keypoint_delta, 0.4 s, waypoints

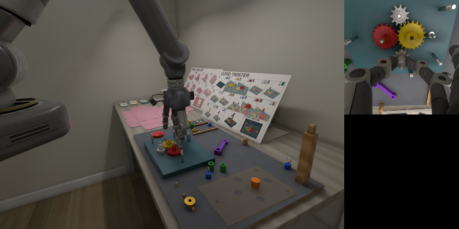R 7 279 616, 0 100 1, -31 0 95, 11, tips 0 -18 176, 30 96 176, 0 16 178, -30 95 176. Base. Camera 374, -2 32 95, 100 8 0

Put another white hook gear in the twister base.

R500507498497501512502501490t500505498i500500500m500491497r500500500 B500500500
